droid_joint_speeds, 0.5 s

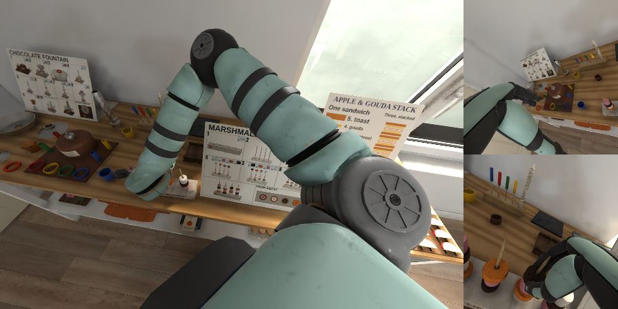R joints 112 26 -120 112 -144 90 -27, 462 -69 120, 27 18 -95, 56 -83 0, 21, tips 12 23 104, 17 57 105, 3 57 105. L joints 136 74 -81 112 136 -107 103, 414 147 519, 0 0 -100, -100 0 0, 81, tips 13 10 103, 18 -89 104, 3 -90 105. Torso joints 264. Base. Head -39 47. Camera 109 -49 605, 46 -43 -78, -62 -78 7

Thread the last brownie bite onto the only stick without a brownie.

[0.08, 0.06, 0.03, 0.06, 0.06, 0.02, -0.04, 0.64, -0.001, -0.017, 0.003, 0.000, 0.014, 0.002, 0.000, 0.009, 0.001, 0.00, 0.00, 0.00, 0.00, 0.00, 0.00, 0.00, 0.00, 0.000, 0.000, 0.000, 0.000, 0.000, 0.000, 0.000, 0.000, 0.000, 0.000, 0.000, 0.000, 0.000, 0.00, 0.00]
